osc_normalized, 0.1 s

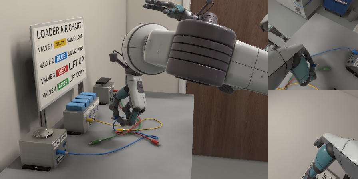R 652 -286 450, 71 70 13, 66 -71 23, 119, tips 21 -14 152, 30 130 154, 6 130 155. L 732 138 84, 60 -6 -80, 72 -40 57, 0, tips 23 -44 132, 27 -69 135, 9 -55 79. Camera 485 1062 488, 19 -94 -30, -98 -20 0

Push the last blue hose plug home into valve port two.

[0.000, 0.000, 0.000, 0.000, 0.000, 0.000, -1.00, 0.000, 0.000, 0.000, 0.000, 0.000, 0.000, 0.000, 0.000, 0.000, 0.011, -0.052, -0.011, 0.065, 0.004, -0.093, 1.00, 0.000, 0.000, 0.000, 0.000, 0.000, 0.000, 0.000, 0.000, 0.000]
